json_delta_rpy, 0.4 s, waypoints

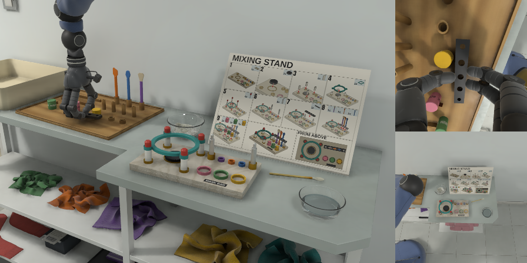R 675 60 26, 2 1 -100, -89 -46 -2, 20, tips 0 -23 158, 15 20 160, -15 20 160. Base. Camera 133 -1138 518, 62 68 -40, 75 -66 3

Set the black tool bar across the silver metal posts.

{"arm": {"position": {"x": 0.5, "y": 0.5, "z": 6.0}, "grip": 0.04, "thumb": {"thumb_x": 0.0, "thumb_y": 1.6, "thumb_z": -0.9}, "index": {"index_x": 0.0, "index_y": -1.9, "index_z": -0.8}, "middle": {"middle_x": 0.0, "middle_y": -1.9, "middle_z": -0.6}}}
